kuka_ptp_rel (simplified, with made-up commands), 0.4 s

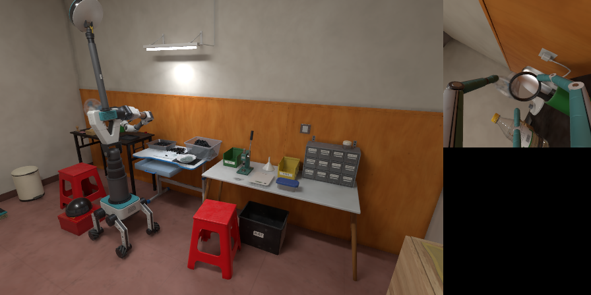R joints 54 71 -77 69 -73 -47 -14, 760 -632 378, 93 -29 23, 24 -1 -97, 99, tips 0 -55 199, 50 29 199, -48 28 199. Torso joints 259. Base. Camera -1696 1067 933, 48 -82 -32, -86 -51 1

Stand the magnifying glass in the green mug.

PTP_REL {A1 1.65, A2 12.83, A3 0.64, A4 16.12, A5 -6.24, A6 11.98, A7 5.71}
GRIP(98.1)
SET_index({index_x -3.8, index_y -1.2, index_z 0.2})
SET_middle({middle_x 1.0, middle_y 0.1, middle_z 1.1})
